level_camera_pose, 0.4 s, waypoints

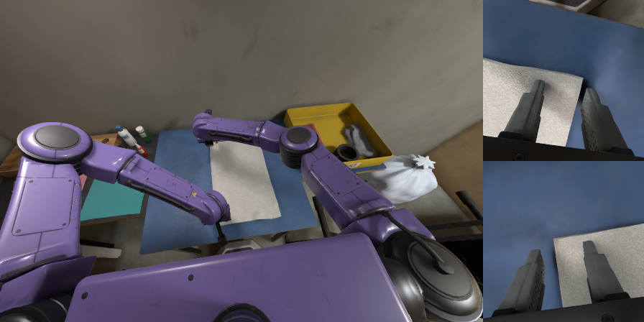R -149 615 503, -7 90 42, 99 0 17, 43. L -86 656 144, 0 100 7, -99 1 -17, 41. Base. Head -8 58. Camera 672, 0 85 53, 100 0 0
R463654376493590542599500517043 L479664286500600507401501483041 B500500500 E500500

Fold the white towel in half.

R463663374 L479665286500600507401501483041
